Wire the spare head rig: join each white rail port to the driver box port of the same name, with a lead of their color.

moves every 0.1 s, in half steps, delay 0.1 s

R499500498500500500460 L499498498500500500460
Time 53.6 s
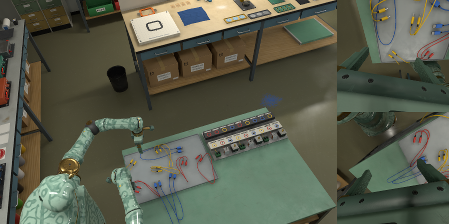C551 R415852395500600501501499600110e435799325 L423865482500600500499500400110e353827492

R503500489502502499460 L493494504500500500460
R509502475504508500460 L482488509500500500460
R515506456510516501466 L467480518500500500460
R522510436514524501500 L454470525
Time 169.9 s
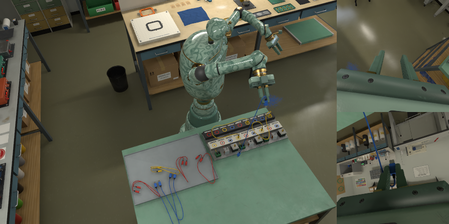C551 R592763463508553416599501510014e522761523 L683855668559571462446500416040e614815751

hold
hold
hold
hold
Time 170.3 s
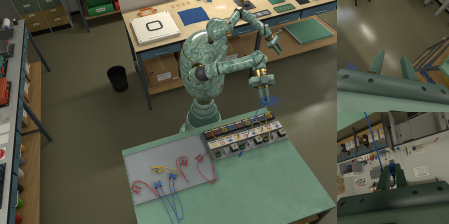C551 R592763463508553416599501510014e522761523 L683855668559571462446500416040e614815751

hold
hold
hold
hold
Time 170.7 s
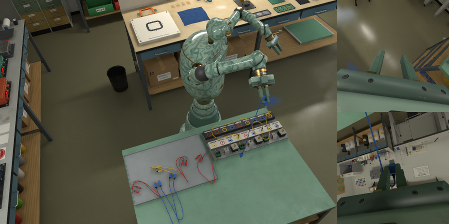C551 R592763463508553416599501510014e522761523 L683855668559571462446500416040e614815751

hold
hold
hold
R499502498
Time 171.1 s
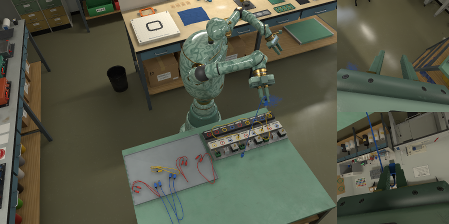C551 R592763463508553416599501510014e522761523 L683855668559571462446500416040e614815751

R499512489
R499526478e498526476
R500544462
R500558450
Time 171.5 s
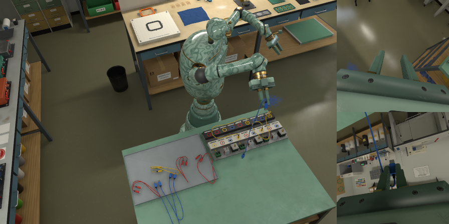C551 R592766460508553416599501510014e522763521 L683855668559571461446500416040e614815751

R499564448
R499562453499500498500
R500554462
R501542472
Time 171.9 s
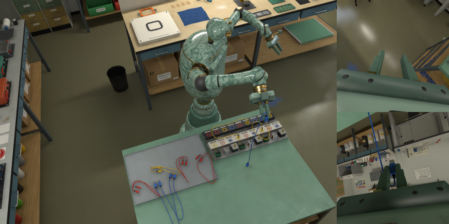C551 R592779449508553416600500510014e521771514 L683855668559571462446500416040e614815751

R500536484
R501536490500502500500
R502536495
R502538499
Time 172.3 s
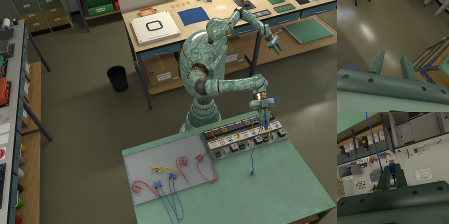C551 R592788446508553415600500509014e520775511 L683855668559571462446500416040e614815751

R504546507
R505558518
R509574534
R510590549
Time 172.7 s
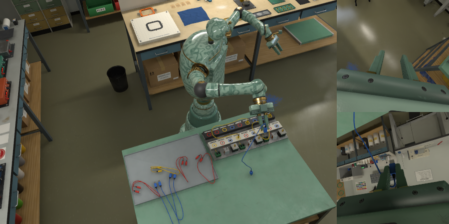C551 R593798448508553415600500509014e519778509 L683855668559571462446500416040e614815751

R517598570505498502500
R523596590510496501500
R526590607515494503500
R528584615518494504500
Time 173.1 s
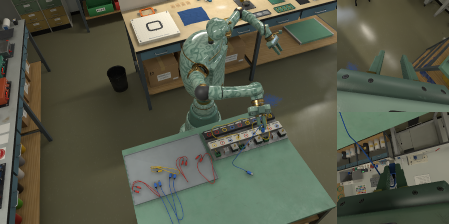C551 R598818464509556418599500511014e520782508 L683855668559571462446500416040e614815751

R529580616521492505500
R530580618521492505500
R530580618520492503500
R530578618520492503500
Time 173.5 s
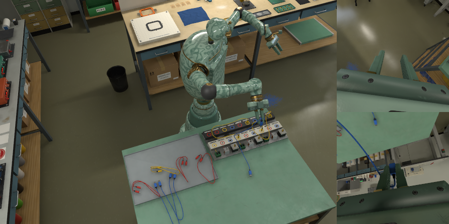C551 R604835488511566426599502516014e529782508 L683855668559571462446500416040e614815751

R530578620520492503500
R530578620520490503500
R530580620520490503500
R532578619520490503500
